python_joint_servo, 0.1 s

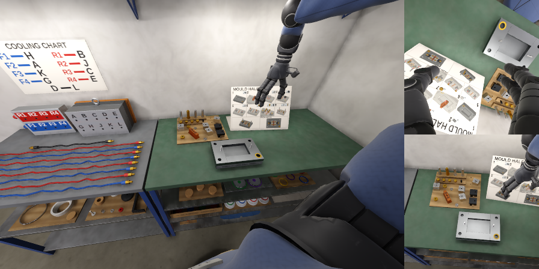R joints -4 130 -4 108 -69 35 23, 561 -668 292, -1 0 -100, -2 100 0, 129, tips 0 -77 177, 15 75 178, -15 75 178. Torso joints 664. Base. Head -27 40. Camera 129 -46 610, 68 -34 -65, -45 -89 0
arm.servo_j([-0.063, 2.267, -0.063, 1.882, -1.203, 0.612, 0.401])
arm.gripper.move(0.129)
arm.move_thumb(0.000, -0.077, 0.177)
arm.move_index(0.015, 0.075, 0.178)
arm.move_middle(-0.015, 0.075, 0.178)
torso.move(0.664)
base.move(0.000, 0.000, 0.000)
head.move(-0.469, 0.698)

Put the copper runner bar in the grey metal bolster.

arm.servo_j([-0.144, 2.286, 0.040, 1.898, -1.175, 0.622, 0.481])
arm.gripper.move(0.114)
arm.move_thumb(0.000, -0.071, 0.177)
arm.move_index(0.015, 0.063, 0.178)
arm.move_middle(-0.015, 0.063, 0.178)
